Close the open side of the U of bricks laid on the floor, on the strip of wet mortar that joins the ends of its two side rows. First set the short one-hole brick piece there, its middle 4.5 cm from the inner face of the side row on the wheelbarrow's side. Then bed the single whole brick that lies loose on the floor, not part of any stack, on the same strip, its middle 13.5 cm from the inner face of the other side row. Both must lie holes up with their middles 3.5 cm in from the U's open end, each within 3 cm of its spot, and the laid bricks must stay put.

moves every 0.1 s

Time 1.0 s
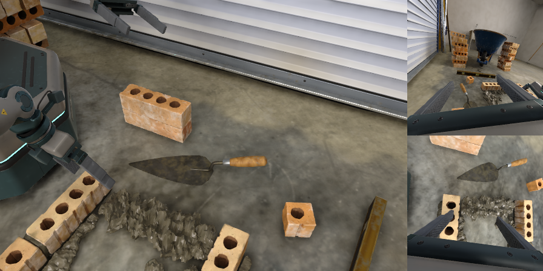C543 R435660382535593510581475447128e396563299 L464606469571520432441465428128e371601586

R500499500 L499499500
R507499500500502499500
R518499499501504498500
R535500498502508497500
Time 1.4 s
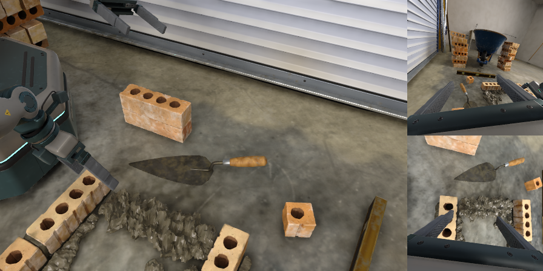C543 R439660382537593510579474445128e396564300 L464606469570520432441465428128e371601586

R550500497504511495500
R560500496504514494500 L500499500
R564499496505515493500
R566499496505515493500
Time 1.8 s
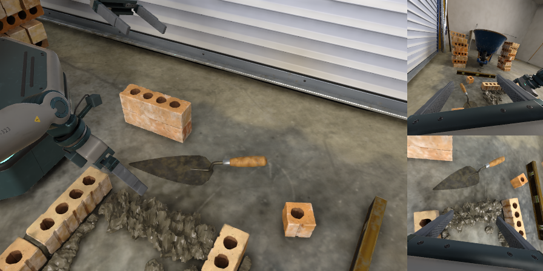C543 R460661380544589508567473431128e397571302 L464606469570520432441465428128e371601586

R566499496506514492500e504535515
R567498496506514492500e505537517
R566498496506514492500
R566498495506514492500
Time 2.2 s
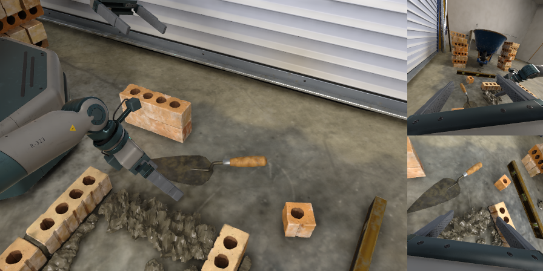C543 R484661379553585506552474419128e399583307 L464606469570520432441465428128e371601586

R566498495506514492500
R566498495507514492500
R566498496507514492500e516535530
R566499496508514491500e517534532
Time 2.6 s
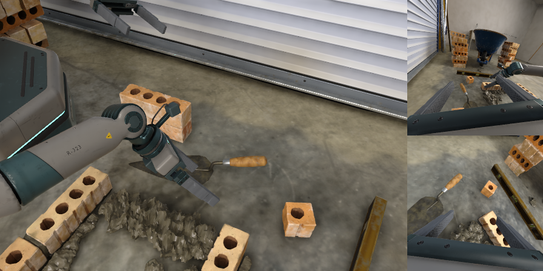C543 R507661377560580503535477409128e404594316 L464606469570520432441465428128e371601586

R566499496508513491500e519532535
R566499496508513491500e522528536
R566499496508513491500e524525539
R565500496508513491500e526522541
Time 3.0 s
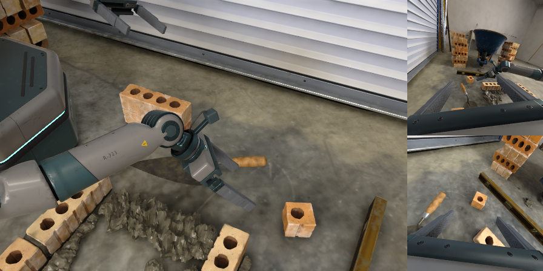C543 R531661376568573501518485403128e412604329 L464606469570520432441465428128e371601586

R565501495508512491500e528519543
R564502495509512491500e530516545
R563504496509511491500e532512547
R555504497508510492500e530507544
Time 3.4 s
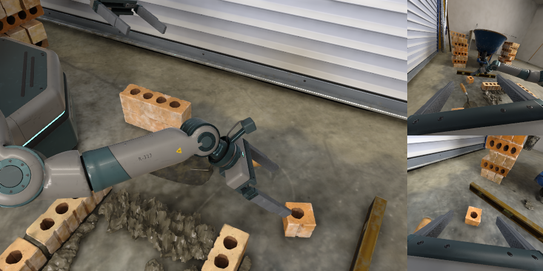C543 R554663375575566499503495400128e423610344 L464606469571520432441465428128e371601586

R543504497506508494500e525503537
R527502498504505496500
R513500499
hold
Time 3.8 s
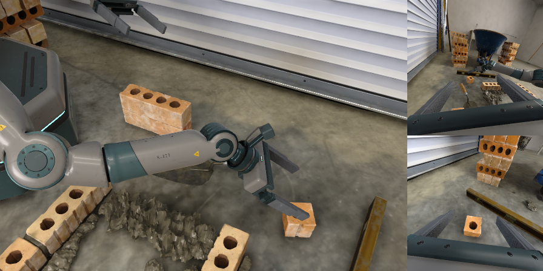C543 R563664374577563498497500400128e430610354 L464606469570520432441465428128e371601586

R500499499
hold
hold
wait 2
R500497499
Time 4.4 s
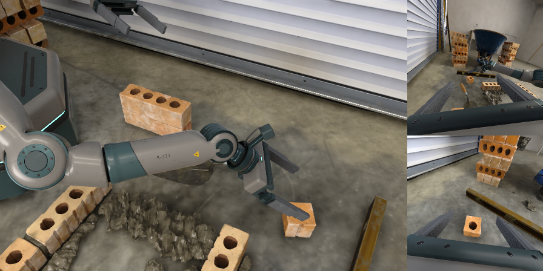C543 R563664374577563498497500400128e430610354 L464606469570520432441465428128e371601586

hold
hold
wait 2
R500501500 L499502501
R500508500e500511502 L499509501e499509500
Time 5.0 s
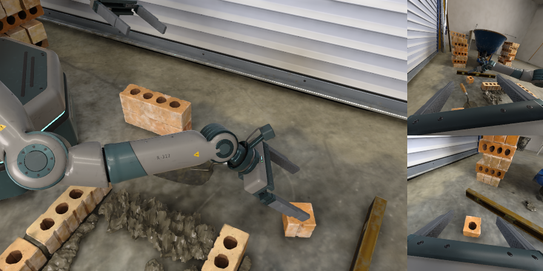C543 R564664374577563498497500400128e430610354 L464607469570520432441465428128e371602586

R499517501e500520502 L500518500e500519500
R499524501e500527502 L500525500e500526499
R500525500e500527502 L500526500e500527499
R500522500e500526501 L499523500e500525500
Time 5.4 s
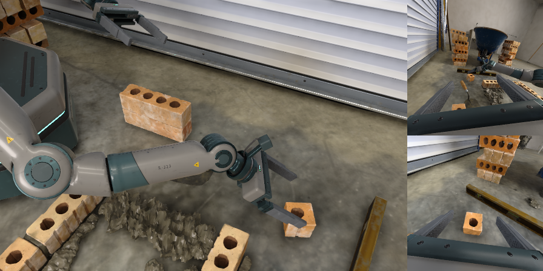C543 R563672374577563498497500400128e430618354 L465615469570520432441465428128e371609585

R500516500e500520500 L499516500e501519501
Re500511499
hold
hold
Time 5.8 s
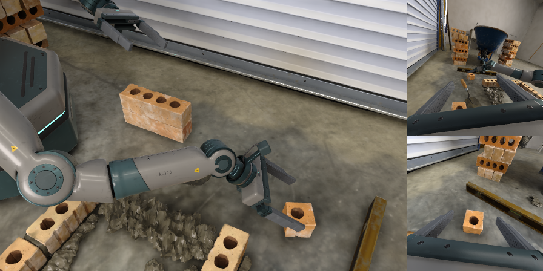C543 R563676374578563498497500400128e430623354 L464619469570520432441465428128e371614586

hold
R504507500
R509517500
R516529500
R521536501500501499500
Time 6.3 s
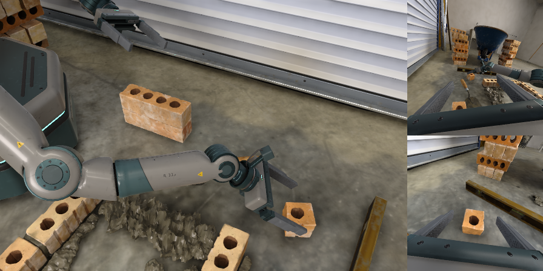C543 R566682374577563498497500400128e433623358 L464619469570520432441465428128e371614586

R519536501
R515531501e527486536
R509522501e523485529
R506514499e518486523
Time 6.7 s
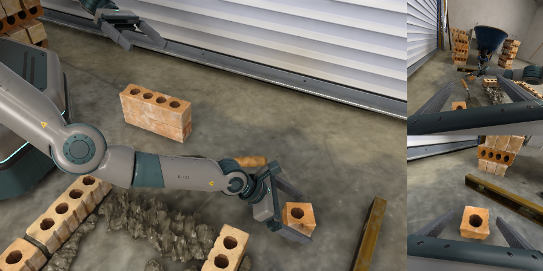C543 R572693374578563497496500400128e442619371 L464619469570520432441465428128e371614586

R503507499499500500500
hold
hold
R499498501500500500460
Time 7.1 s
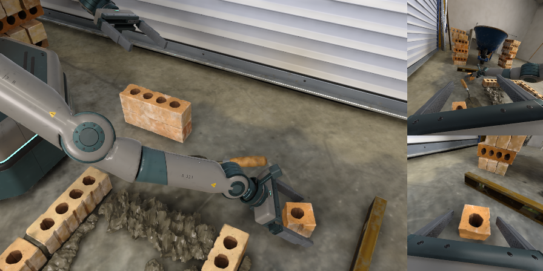C543 R573696374578563497496500400128e444616374 L464619469570520432441465428128e371614586

R499498500500500500460
R499499500500500500460
R499499500500500500460
R499498500500500500490
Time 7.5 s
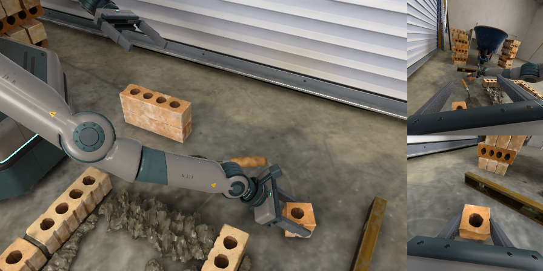C543 R573696374578563497496500400069e444616374 L464619469570520432441465428128e371614586

R499498500500500500490
R499498500500500500490
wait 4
R499487501500501500500
R497476500500502500500
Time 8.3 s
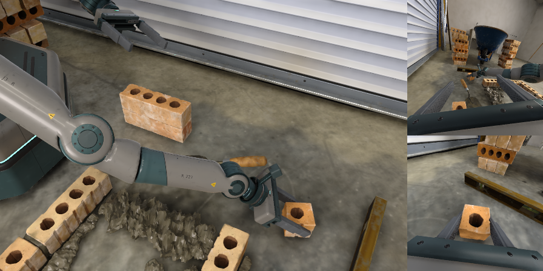C543 R573695374577563496496500400069e444617373 L464619469570520432441464428128e371614586

R491464499500503500500
R483458495500505499500
R473458494500507499500
R462458491500508499500
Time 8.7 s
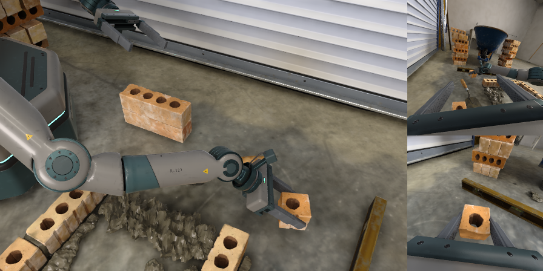C543 R566682372577563491489499401069e435621360 L464619469570520432441465428128e371614586

R451462490500509500500
R444468488500510500500e459512461
R441474488500510500500e459512466
R439480487500510499500
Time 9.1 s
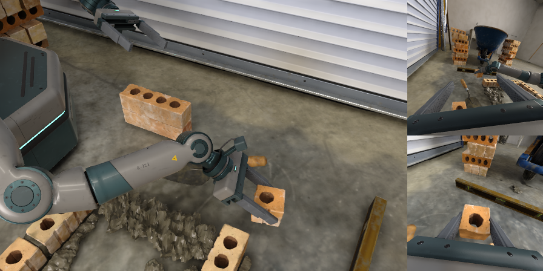C543 R546672368575564482477500403069e421625345 L464619469570520432440465428128e371614586

R438483487500510499500
R437487487500510499500
R437490487500510500500e461507478
R437495487499510500500e460508482
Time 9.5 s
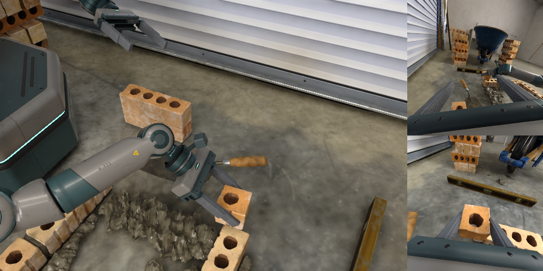C543 R524669364573563473466500406069e407627335 L464619469570520432440465428128e371614586

R442499488499510499500
R453502490499508499500
R467503493500506499500
R482502496
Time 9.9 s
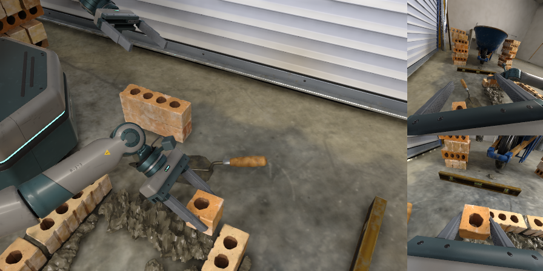C543 R508670361571562467457500410069e395629330 L464619469570520432441465428128e371614586

hold
hold
hold
R499506501
R498516501
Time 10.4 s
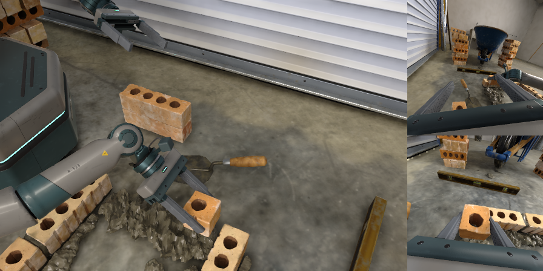C543 R507671360570562466457500410069e394629330 L464619469570520432441465428128e371614586

R498530501
R499537501
R499536501
R499528500
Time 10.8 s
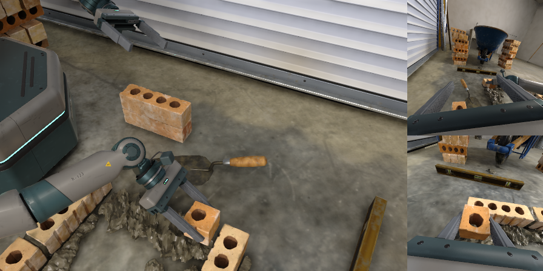C543 R507683361570562466457500410069e392633334 L464619469570520432441465428128e371614586

R499520500
R499515500e496507508
R499512501
R499511500
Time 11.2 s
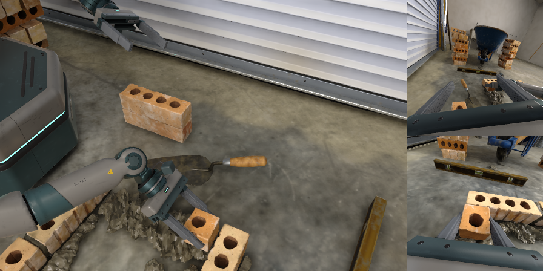C543 R507690360571562466457500410069e390636336 L464619469570520432441465428128e371614586

R499512501
R498513500
hold
R497509500499500501540
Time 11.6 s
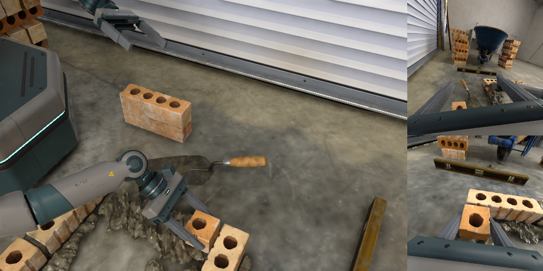C543 R508692360571562466457500410069e390636337 L464619469571520432441465428128e371614586

R497503500500500501540
R500493500500499500540 L500499500
R501488500500500500519
hold
